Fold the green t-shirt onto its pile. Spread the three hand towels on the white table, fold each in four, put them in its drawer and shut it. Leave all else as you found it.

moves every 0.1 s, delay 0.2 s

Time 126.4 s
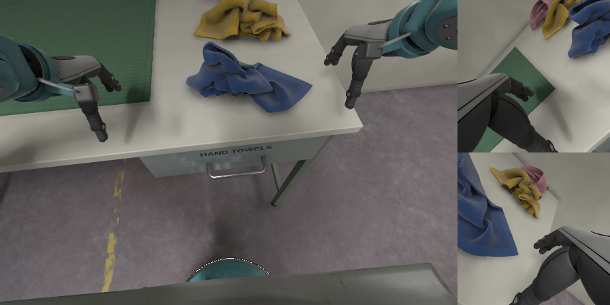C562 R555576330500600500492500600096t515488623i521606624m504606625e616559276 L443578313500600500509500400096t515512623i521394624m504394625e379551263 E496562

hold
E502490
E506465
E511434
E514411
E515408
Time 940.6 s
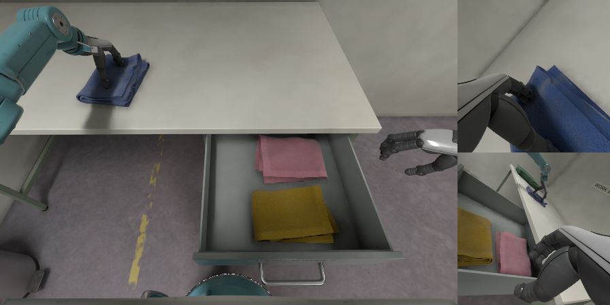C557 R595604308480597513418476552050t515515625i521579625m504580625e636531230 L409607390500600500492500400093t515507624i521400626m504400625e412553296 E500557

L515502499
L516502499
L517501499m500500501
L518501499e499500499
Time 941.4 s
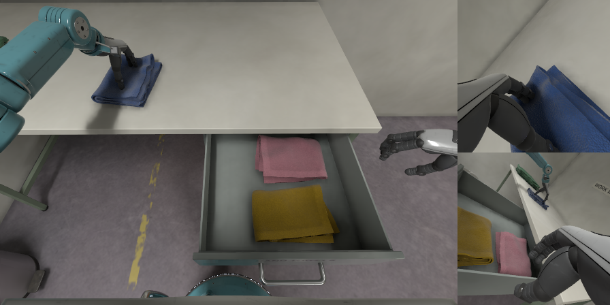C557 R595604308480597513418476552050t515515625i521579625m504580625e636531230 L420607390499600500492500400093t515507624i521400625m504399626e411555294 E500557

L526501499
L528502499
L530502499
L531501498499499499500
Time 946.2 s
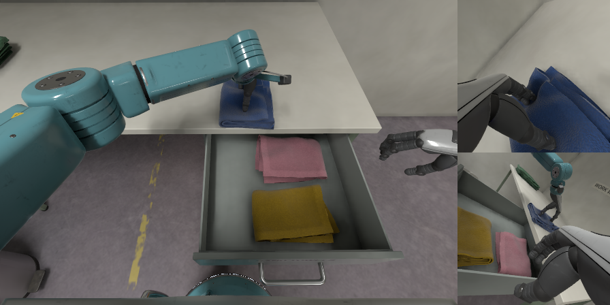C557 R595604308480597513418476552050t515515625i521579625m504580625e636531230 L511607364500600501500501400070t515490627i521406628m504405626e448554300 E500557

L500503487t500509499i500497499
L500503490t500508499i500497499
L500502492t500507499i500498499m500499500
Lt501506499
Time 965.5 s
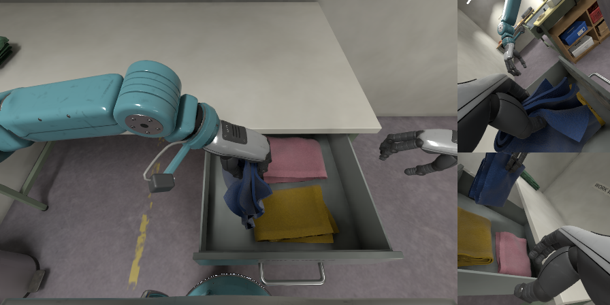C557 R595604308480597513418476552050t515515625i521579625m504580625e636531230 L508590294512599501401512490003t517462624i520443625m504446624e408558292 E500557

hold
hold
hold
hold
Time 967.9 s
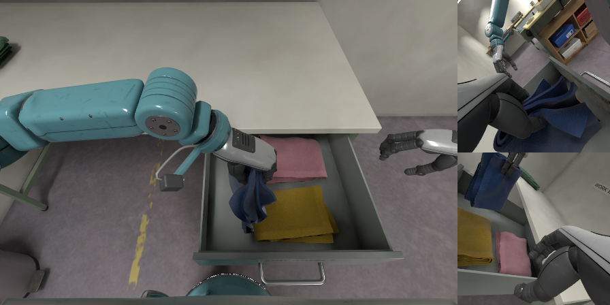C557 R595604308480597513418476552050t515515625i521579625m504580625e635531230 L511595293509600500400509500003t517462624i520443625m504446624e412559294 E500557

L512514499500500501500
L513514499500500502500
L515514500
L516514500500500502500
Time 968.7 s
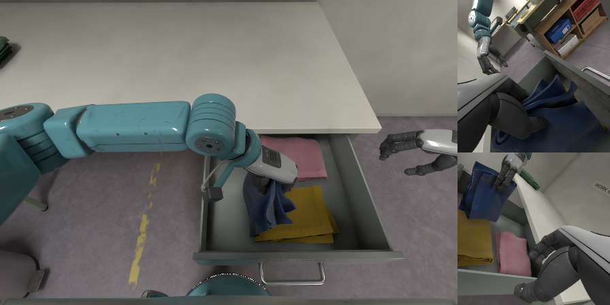C557 R595604308480597513418476552050t515515625i521579625m504580625e636531230 L523607293504600499400504501003t517463624i520443625m504446624e425565295 E500557

L518514500500500503500
L519515500500500503500
L519515500500500503500
L519515499500500503500t502468485
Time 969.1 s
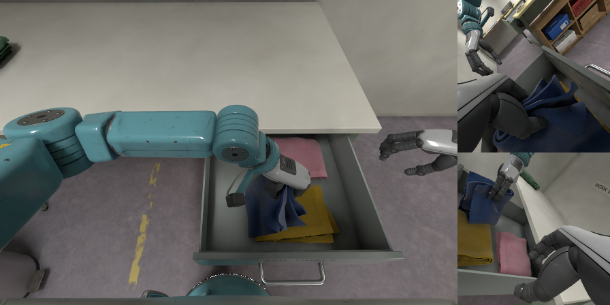C557 R595604308480597513418476552050t515515625i521579625m504580625e636531230 L530613293500600500400500501003t517463624i520443625m504446624e434568296 E500557

L519515499501500503500
L519515500501500503500
L519514500500500503500i500522490
L518514500500500503500
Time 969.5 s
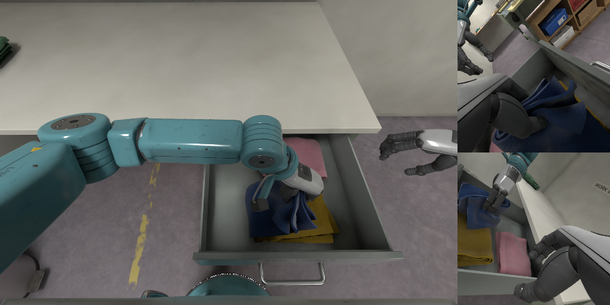C557 R595604308480597513418476552050t515515625i521579625m504580625e636531230 L538620293495600500400495501003t517462624i520443625m504446624e444570295 E500557

L518515499500500503500
L517515499500500503500
L516514500501500503500
L516514500501500503500
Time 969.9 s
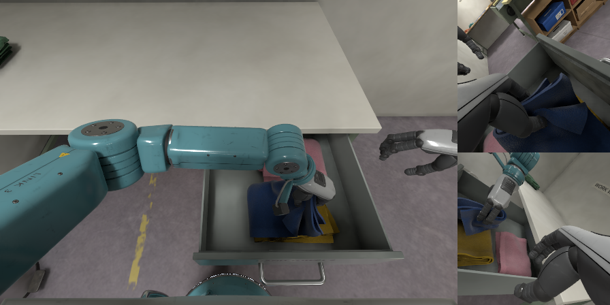C557 R595604308480597513418476552050t515515625i521579625m504580625e636531230 L544625293491600500400491501003t518463624i521443625m504446624e454571293 E500557

L515514500
L513512500500500502500e518506489
L510510500500500502500e516507489
L508509499
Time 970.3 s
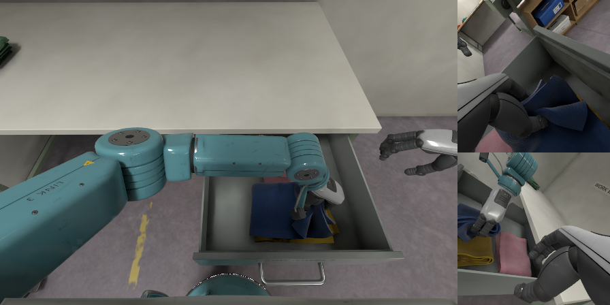C557 R595604308480597513418476552050t515515625i521579625m504580625e635531230 L552632293486599500401486501004t518463624i521443625m504446624e464572289 E500557

L506508500
L505506500
L503504500
L502503500
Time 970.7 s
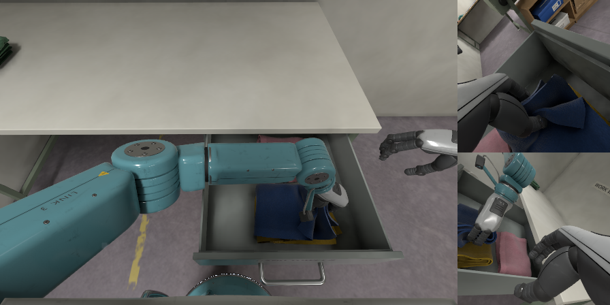C557 R595604308480597513418476552050t515515625i521579625m504580625e636531230 L555636293485599500401485501004t518463624i521443625m504445624e469574285 E500557

hold
L500500500
hold
hold
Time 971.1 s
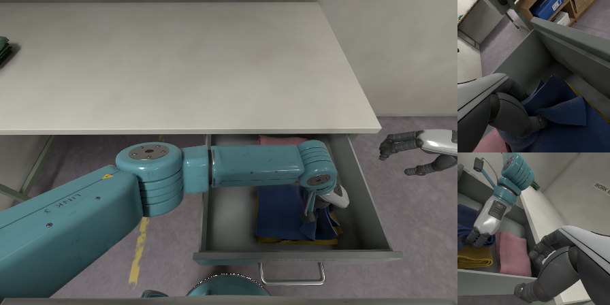C557 R595604308480597513418476552050t515515625i521579625m504580625e636531230 L556637293485599500401485501004t518463624i521443625m504445624e470575285 E500557

hold
L501500500500500499500
L502500500500500497500t500475489i499516493m500506497
L502500500500500495500t498491497i499505498m500499500
L502499500500500495500t497501500i500499500m500497501
L502499500500500495500t497507500i500495500m500493500
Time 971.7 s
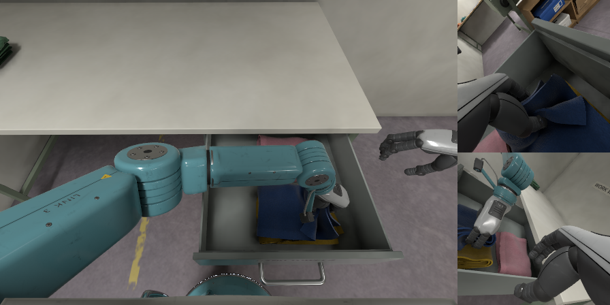C557 R595604308480597513418476552050t515515625i521579625m504580625e636531230 L557637293488599500401488501004t518463624i522443626m504445625e469575285 E500557

L503500500500500495500t497503500i500499500m500497500
L502500500500500495500t497507499i500494499m500493499
L502499500500500495500t498504500i499497499m500497500
L502499500500500495500t499509499i499492499m500493500
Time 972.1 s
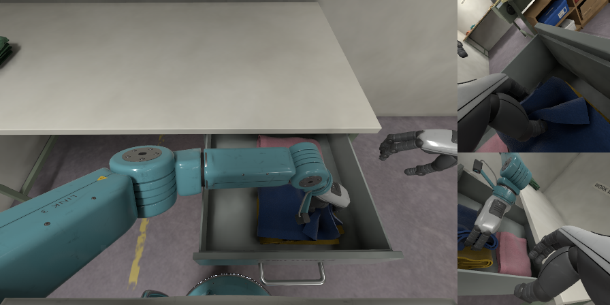C557 R595604308480597513418476552050t515515625i521579625m504580625e636531230 L558637293494600500400494501015t516468625i521438626m504438625e467577285 E500557

L502499500500500495500t500506500i500497500m500498500
L502499500500500495500t500508499i500495500m500495500
L502499500500500495500t501503500
L502499500500500495500t501503500i500495500m500495500
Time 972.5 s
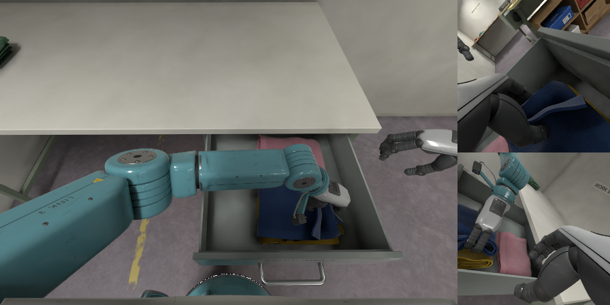C557 R595604308480597513418476552050t515515625i521579625m504580625e636531230 L559636293502600500400502501029t514476624i521432625m504432625e464579284 E500557

L502499500500500495500t501502501m500496500
L502499500499500494500t500503500i500496500m500495500
L502499500499500494500t500502500m500497500
L502499500500500495500t500505500i500495500m500495500
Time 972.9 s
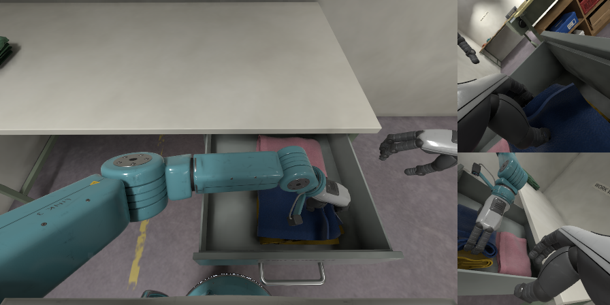C557 R595604308480597513418476552050t515515625i521579625m504580625e636531230 L560636293510600500400510501039t515480624i521427625m504427625e462581284 E500557

L502499500500500495500
hold
hold
Lt501500500
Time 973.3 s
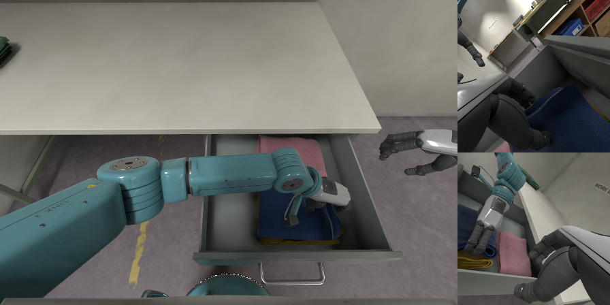C557 R595604308480597513418476552050t515515625i521579625m504580625e636531230 L561635293517599500401517501048t515485624i521422625m504422625e460582283 E500557

hold
hold
hold
hold
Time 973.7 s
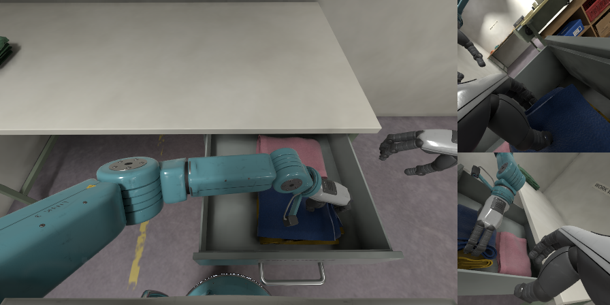C557 R595604308480597513418476552050t515515625i521579625m504580625e636531230 L562635293517599500401517501049t515485624i521421625m504421625e460583283 E500557

hold
L501498500500500498500t500503500i500497500m500497500
L502496500500500497500
L503494500500500496500t500506500i500495500m500495500
L503493500500500496500t500503500i500498500m500498500
L501491500500500497500t500505500i500495500m500495500
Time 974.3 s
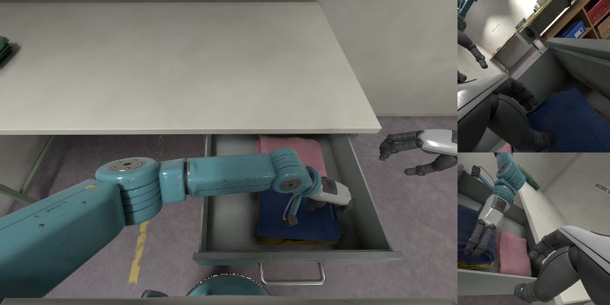C557 R595604308480597513418476552050t515515625i521579625m504580625e636531230 L562634293520598500402520501054t515487624i521419625m504419625e459583283 E500557

L499487500500500498500t500502500i500498500m500498500
L498481500t500504500i500495500m500495500
L496478501t500502500i500498500m500498500
L494476502t500505500i500495500m500496500e492490511
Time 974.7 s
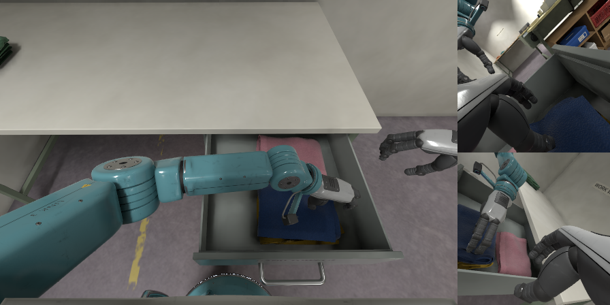C557 R595604308480597513418476552050t515515625i521579625m504580625e636531230 L563630293524597500403524501062t515492624i521415625m504415625e457583284 E500557

L492474502500499500500t500502500i500498500m500499500e490486514
L487474502500496500500t500504500i500497500m500496500e485485514
L480475503500492501500t500502500m500498500e479484514
L471475504499491501500t500503500i500497500m500497500e472487512
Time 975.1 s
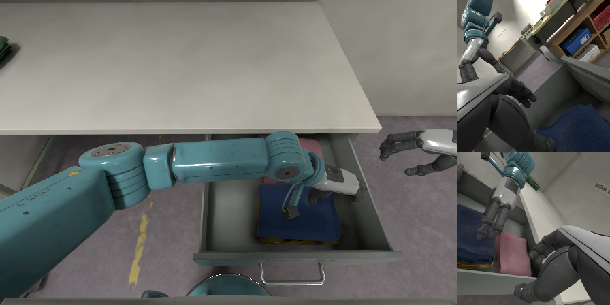C557 R595604308480597513418476552050t515515625i521579625m504580625e635531230 L560619293524597500403524500070t515495624i521411625m504411625e454579288 E500557

L463474505499491501500e465491509
L457474506500491501500t500503500i500498500m500497500
L453475507500491502500i500498500
L450477508500491502500t500502500i500498500m500498500
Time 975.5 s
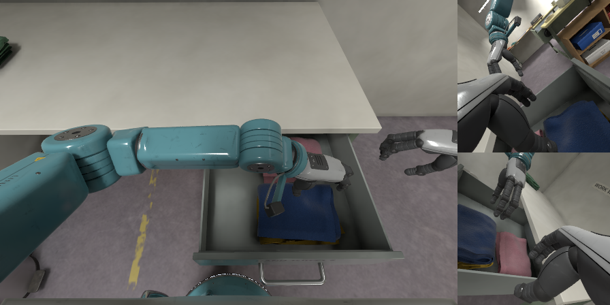C557 R595604308480597513418476552050t515515625i521579625m504580625e636531230 L546608295523597503404523487076t515498624i521408625m504408625e442574293 E500557

L450480508499491501500t500502500i500498500m500498500
L452485509499491501500i500498500
L454488509499491501500t500502500i500498500m500498500
L454490509500491501500
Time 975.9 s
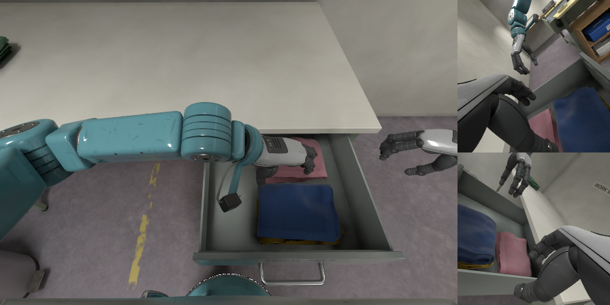C557 R595604308480597513418476552050t515515625i521579625m504580625e636531230 L526598299521598506406522473081t515501624i521405625m504405625e424571292 E500557

L452492510500491501500i500499500m500498500e456489484
L451493511500490500500e454487480
L450493512500490500500t500501500i500499500
L449494513500490500500
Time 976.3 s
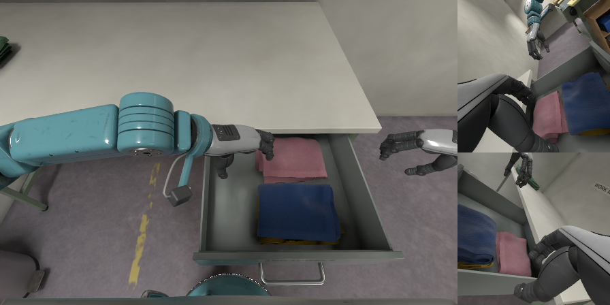C557 R595604308480597513418476552050t515515625i521579625m504580625e636531230 L508595302520598508410521463084t515503624i521404625m504404625e405567287 E500557

L449494513500490500500t500501500i500499500m500499500
L451495512500490500500
L454495512501490500500t501501500i500499500m500498500
L459496511501490499500
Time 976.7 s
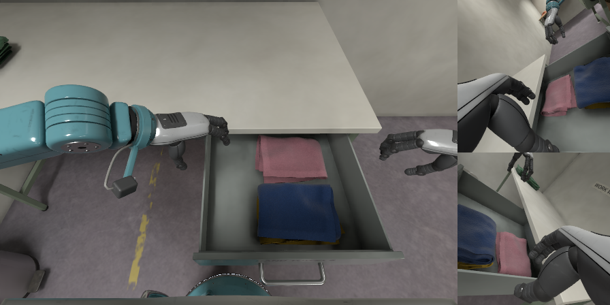C557 R595604308480597513418476552050t515515625i521579625m504580625e636531230 L484591308519597512418522448087t515504624i521402625m504403625e387561275 E500557

L464497509500490499500t500501500i500499500
L471497508500490500500t500501500
L478498506500491500500
L487499504500494500500
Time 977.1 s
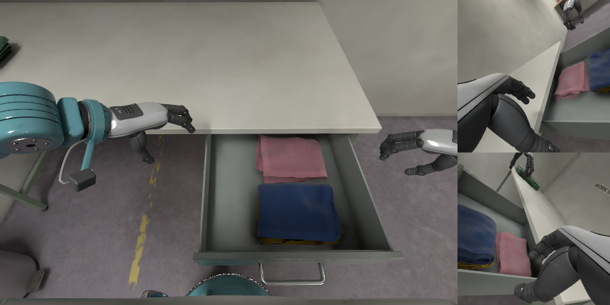C557 R595604308480597513418476552050t515515625i521579625m504580625e636531230 L467590312518597516426524437089t515505624i521401625m504401625e375555261 E500557

L495500501500498500500
hold
hold
R499501491500498500500t500502500i500499500m500499500
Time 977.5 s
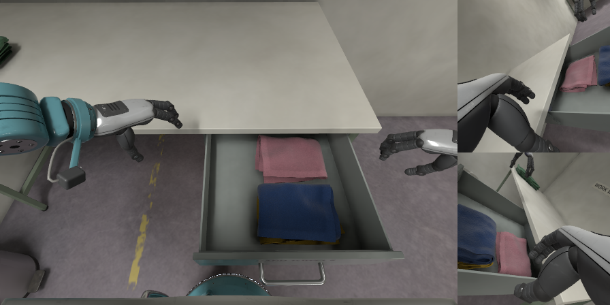C557 R595604308480597513418476552050t515515625i521579625m504580625e636531230 L462589314517597517431524432090t515506624i521401625m504401625e372552257 E500557

R497501482501495500500t500508499i500495500m500497500
R496501475501494499500t500505500m500495500
R496501472500494499500i500497500m500498500
R495502469500494499500t501512498i500491499m500495499
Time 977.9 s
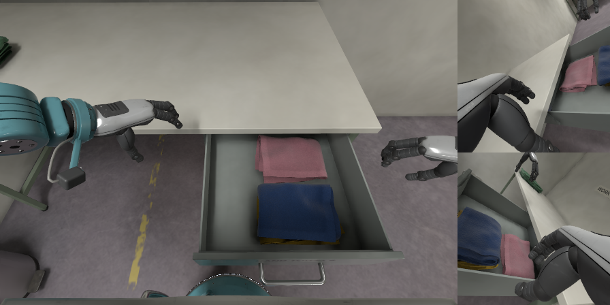C557 R594604303479597513415476548043t515519624i521576625m504578625e635529228 L462589314517597517431524432090t515506624i521401625m504401625e372552257 E500557

R495502467500494499500t500504500i500495500m500496500e497488483
R494502466500494499500t499503500i500496500m500495500e497492479
R493503466501494499500t499501500i500497500m500496500e497496477
R493504466501494499500t499502500i500497500m500495500e496497478
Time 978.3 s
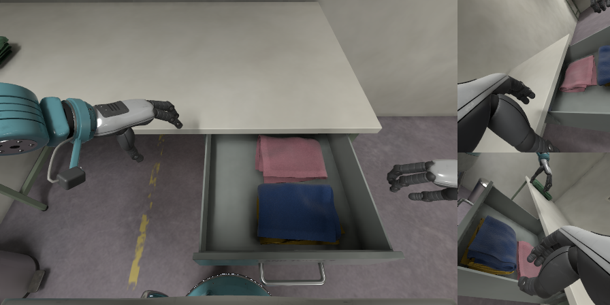C557 R593605290480597511411477540030t516526624i521569625m504572625e634522222 L462589314517597517431524432090t515506624i521401625m504401625e372552257 E500557

R492504467500493499500t500503500i500495500m500495500e496495481
R489504466501493499500t500503500m500496500
R486505465502494499500t500504500i500495500m500495500
R483506464502494499500m500495500
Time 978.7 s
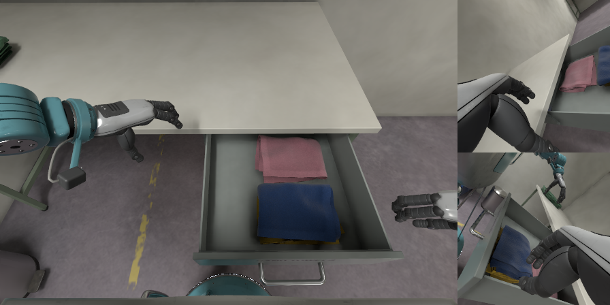C557 R589606276481598511408478531023t515528624i521565625m504567625e633521213 L462589314517597517431524432090t515506624i521401625m504401625e372552257 E500557

R481506465501494498500t500503500i500495500m500495500
R481507469501493498500t500503500m500495500
R482508475502494498500t500504500i500496500m500495500
R484510485502495499500t500504500
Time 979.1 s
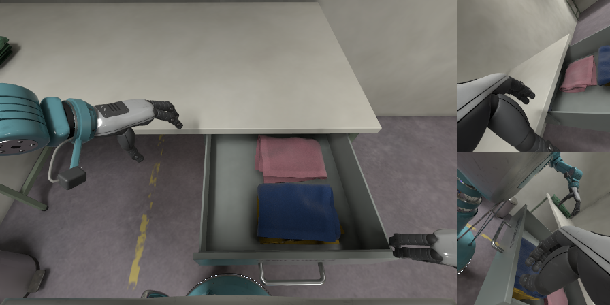C557 R582609261482598512405480523014t515531624i521560625m504561625e630516206 L462589314517597517431524432090t515506624i521401625m504401625e372552257 E500557

R486511493501496499500t500504500i500498500
R487514498501497499500t500501500
R487516500t500507498i500494498m500497499
R488519500501499499500t500501500i500499500m499500500
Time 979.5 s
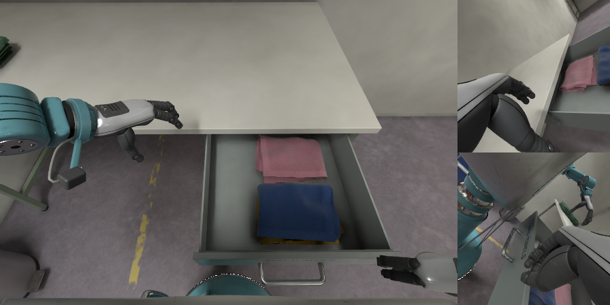C557 R575613255483598514403481515006t515536624i521557625m504557625e630517207 L462589314517597517431524432090t515506624i521401625m504401625e372552257 E500557

R489520500501499499500t500505499i500497499m500499500
R490520500502499498500t500498501i500501501m500499501
R491518500t500502501i500497501m500496501
R492514499501499499500t500502501m500495500
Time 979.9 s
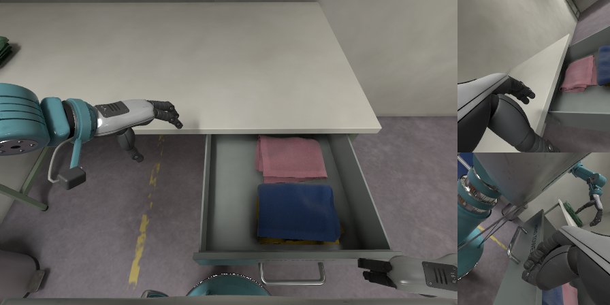C557 R570622255484598515403482513000t515540623i521553625m504556625e633523214 L462589314517597517431524432090t515506624i521401625m504401625e372552257 E500557

R494511499501499499500t500504500
R497506500t500506498i500494498m500497499
Rt501515494i499488495m500495497
R500500500t502518493i499487494m500494497
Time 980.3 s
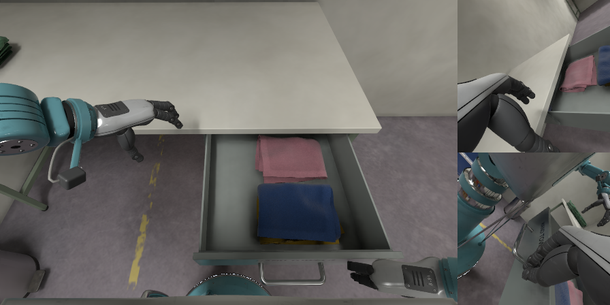C557 R567627255486598517402484512000t515541625i521552626m504551625e635529219 L462589314517597517431524432090t515506624i521401625m504401625e372552257 E500557

Rt501510497i499493497m500497499
Rt501501499i499498499m500500501
R500500503501500500500i499498499
R500500505
R500501507
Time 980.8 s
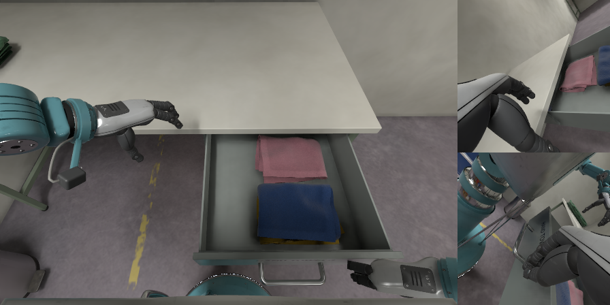C557 R567627255486598517402484512000t514542624i521551626m504549625e635530220 L462589314517597517431524432090t515506624i521401625m504401625e372552257 E500557

R500501508
R501501511501500500500
R501501512
R500501513502501500500
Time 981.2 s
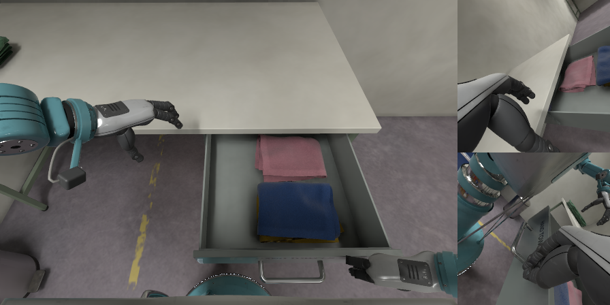C557 R567628258486597518402484512000t515541624i522551625m504548625e635531221 L462589314517597517431524432090t515506624i521401625m504401625e372552257 E500557

R500501515
R501501518503501499500t500503499
R501502521503501499500
R501502523504502500500
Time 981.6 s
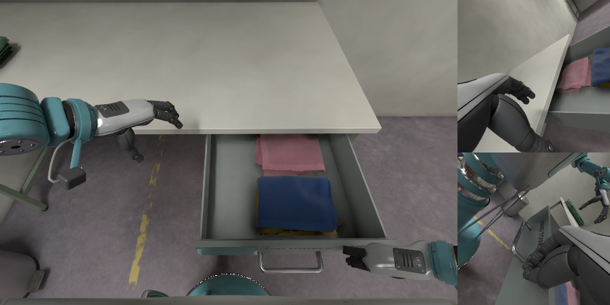C557 R567628263486597520402483512000t515541624i522551625m504548625e635532223 L462589314517597517431524432090t515506624i521401625m504401625e372552257 E500557

R501502526504502500500
R501501529504501499500
R501501530504501499500
R500502530504502500500
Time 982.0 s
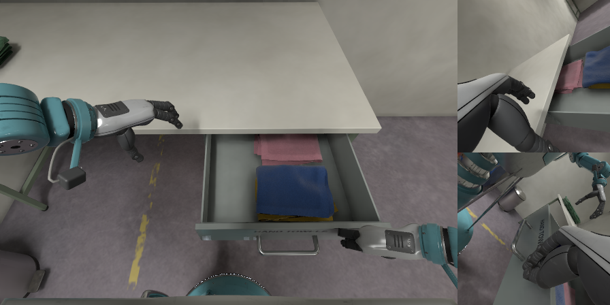C557 R567628273487596525402483512000t515541623i522551625m504549625e636535226 L462589314517597517431524432090t515506624i521401625m504401625e372552257 E500557

R501502529504502500500
R501502529504502500500
R500501529504502499500
R501501529504502499500
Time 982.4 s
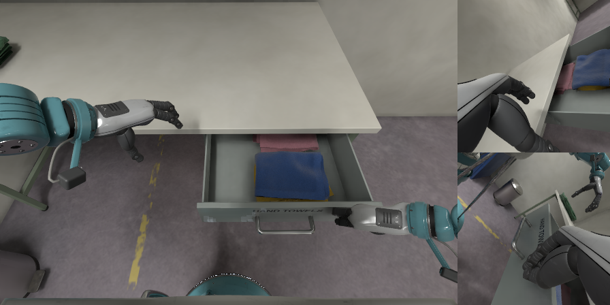C557 R567629285487594531402483513000t515541623i522551625m504549625e636540231 L462589314517597517431524432090t515506624i521401625m504401625e372552257 E500557

R501501530504502500500
R501502530504502500500
R501502529504502500500
R501502528504502500500
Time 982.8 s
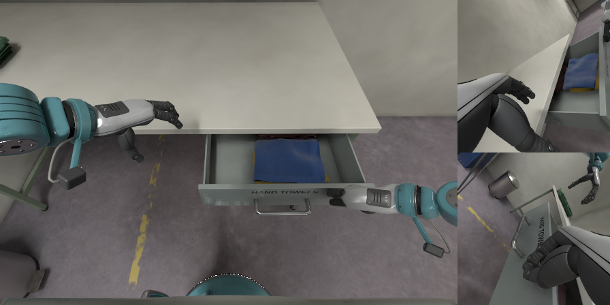C557 R567629297488593536403482514000t514541623i522551625m504549625e635544236 L462589314517597517431524432090t515506624i521401625m504401625e372552257 E500557

R500502526504502500500
R500501525503502500500
R501501523503502500500
R501501523503502500500
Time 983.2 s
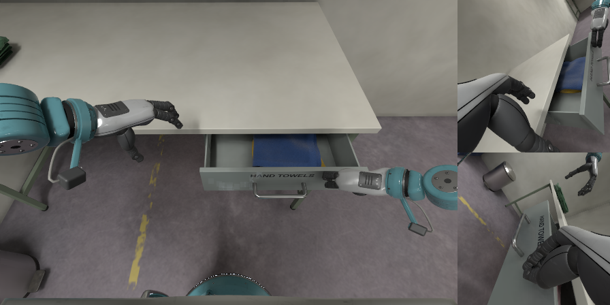C557 R567630307489591541403481516000t514541623i522551625m504549625e633549241 L462589314517597517431524432090t515506624i521401625m504401625e372552257 E500557

R500501522
R500501521502501500500
R500501521503501500500
R501501519
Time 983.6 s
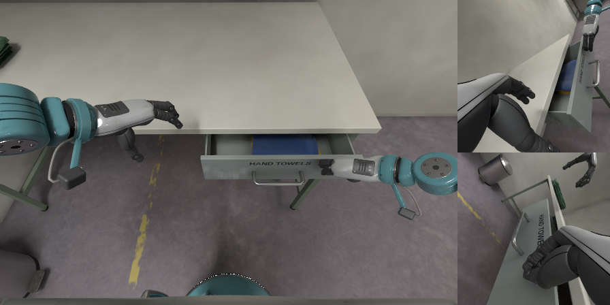C557 R567630317490589544403481517000t514541623i522551625m504548625e632552246 L462589314517597517431524432090t515506624i521401625m504401625e372552257 E500557

R501501518502501500500
R500501517502501500500
R500501515502502500500
R500501512502501500500
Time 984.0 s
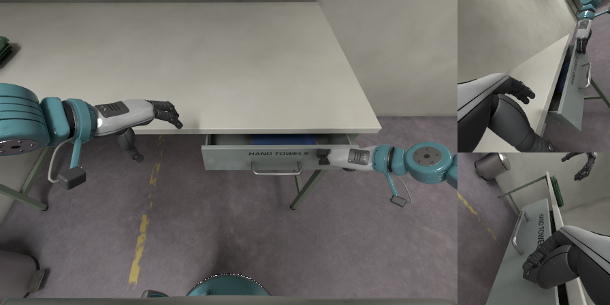C557 R568631326490587547404480518000t514541623i522551625m504549625e630556250 L462589314517597517431524432090t515506624i521401625m504401625e372552257 E500557

R500501509502501500500m500501500e498500506
R500501505e499499504
hold
hold
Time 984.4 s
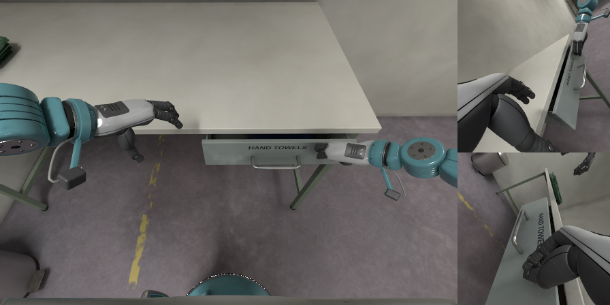C557 R567631330491586550404479519000t515541623i522551625m504549625e628557252 L462589314517597517431524432090t515506624i521401625m504401625e372552257 E500557

hold
R500500502
R500500504501500500500
R500500506
R500500507
R500500508
